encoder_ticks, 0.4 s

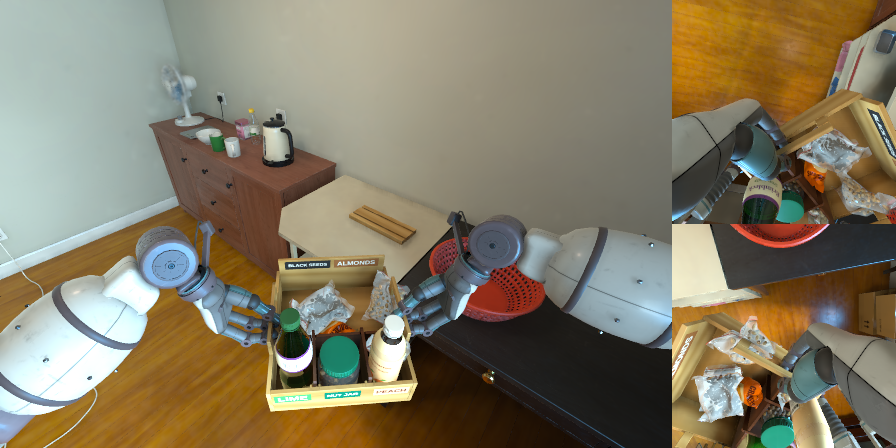R joints 79 51 -80 111 93 -71 132, 573 -64 1003, -21 85 -48, 9 -47 -88, 4, tips 20 52 151, 29 75 154, 5 78 154. L joints 25 49 -14 126 72 -94 145, 518 197 1007, 19 -86 -47, 11 -46 88, 6, tips 20 -49 152, 28 -74 153, 4 -76 153. Torso joints 546. Base. Head 8 36. Camera 147 13 1541, 80 11 -59, 14 -99 0
2949,2631,1141,3308,3104,1235,3554,4,20,52,151,29,75,154,5,78,154,2330,2601,1886,3484,2870,974,3702,6,20,-49,152,28,-74,153,4,-76,153,546,0,0,2048,2140,2457

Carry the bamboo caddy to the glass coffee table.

2950,2637,1145,3308,3113,1233,3551,0,26,78,140,29,54,145,5,65,149,2325,2605,1894,3487,2876,975,3703,0,23,-72,143,29,-53,144,6,-63,147,547,2,2,2062,2140,2457
